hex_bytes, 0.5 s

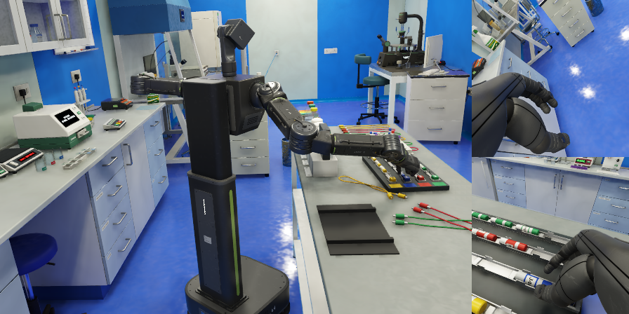R 596 566 1390, 2 82 57, 100 0 -3, 10, tips 12 22 105, 13 53 106, 6 37 54, -8 35 48, -18 35 44. L -286 479 2261, -1 100 0, 10 0 -99, 36, tips 13 -15 105, 20 -64 105, 6 -64 105, -8 -34 55, -18 -33 50. Base. Camera 614, -2 32 95, 100 6 0

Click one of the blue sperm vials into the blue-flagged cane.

80B8007FF8017F1800E218058248008077EB8008017FA8548017F38438037F38338008008008008008008E0800800800800800800800800800800800800800800800800800800
